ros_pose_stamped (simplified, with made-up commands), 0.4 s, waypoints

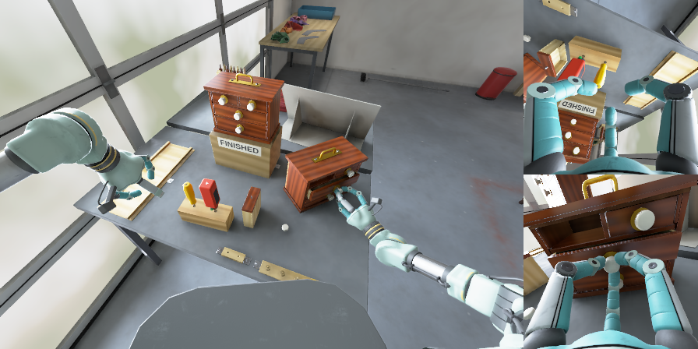R 561 -326 891, 93 36 0, 27 -70 -67, 17, tips 0 -16 146, 19 4 146, -8 11 144. L 485 269 1066, 28 -14 -95, -40 88 -25, 43, tips 0 30 132, 26 -14 132, -25 -15 132. Base. Head -4 47. Camera 105 -6 1509, 68 -5 -73, -7 -100 0
right_pose: {position: {x: 0.5611, y: -0.3260, z: 0.8907}, orientation: {x: -0.696, y: 0.125, z: -0.603, w: 0.370}}
right_gripper: {position: 0.0169}
right_thumb: {thumb_x: 0.0000, thumb_y: -0.0161, thumb_z: 0.1456}
right_index: {index_x: 0.0189, index_y: 0.0040, index_z: 0.1457}
right_middle: {middle_x: -0.0081, middle_y: 0.0113, middle_z: 0.1441}
left_pose: {position: {x: 0.4852, y: 0.2692, z: 1.0657}, orientation: {x: -0.219, y: 0.963, z: -0.102, w: 0.122}}
left_gripper: {position: 0.0431}
left_thumb: {thumb_x: 0.0000, thumb_y: 0.0299, thumb_z: 0.1324}
left_index: {index_x: 0.0259, index_y: -0.0144, index_z: 0.1320}
left_middle: {middle_x: -0.0254, middle_y: -0.0145, middle_z: 0.1323}
base: {forward: 0.0000, left: 0.0000, turn_left: 0.000}
head: {pan: -0.070, tilt: 0.820}

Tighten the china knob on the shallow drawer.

right_pose: {position: {x: 0.5617, y: -0.3264, z: 0.8917}, orientation: {x: -0.640, y: 0.296, z: -0.491, w: 0.512}}
right_gripper: {position: 0.0243}
right_thumb: {thumb_x: 0.0010, thumb_y: 0.0133, thumb_z: 0.1263}
right_index: {index_x: -0.0239, index_y: -0.0062, index_z: 0.1142}
right_middle: {middle_x: 0.0151, middle_y: -0.0180, middle_z: 0.1183}
left_pose: {position: {x: 0.4850, y: 0.2696, z: 1.0657}, orientation: {x: -0.219, y: 0.963, z: -0.102, w: 0.122}}
left_gripper: {position: 0.0430}
left_thumb: {thumb_x: 0.0000, thumb_y: 0.0301, thumb_z: 0.1324}
left_index: {index_x: 0.0259, index_y: -0.0145, index_z: 0.1319}
left_middle: {middle_x: -0.0255, middle_y: -0.0147, middle_z: 0.1323}
base: {forward: -0.0001, left: -0.0001, turn_left: 0.000}
head: {pan: -0.071, tilt: 0.820}
